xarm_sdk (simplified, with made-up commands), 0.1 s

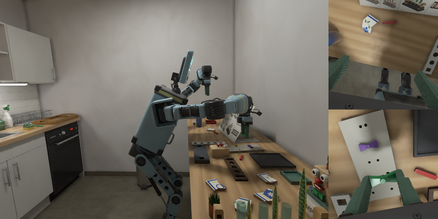R 555 -227 113, 1 0 -100, 11 -99 1, 41. L 378 210 354, 0 0 -100, 0 -100 0, 110. Base. Camera 187 -1363 451, -12 98 -14, 99 11 -5
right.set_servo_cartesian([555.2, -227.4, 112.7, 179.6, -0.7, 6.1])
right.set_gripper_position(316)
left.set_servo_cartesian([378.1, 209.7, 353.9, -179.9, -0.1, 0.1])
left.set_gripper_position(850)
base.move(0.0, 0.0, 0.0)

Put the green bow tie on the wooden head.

right.set_servo_cartesian([503.3, -245.8, 112.2, 179.4, -0.1, 5.2])
right.set_gripper_position(239)
left.set_servo_cartesian([378.2, 210.0, 354.0, -179.8, -0.1, 0.2])
base.move(-0.2, -0.1, 0.0)
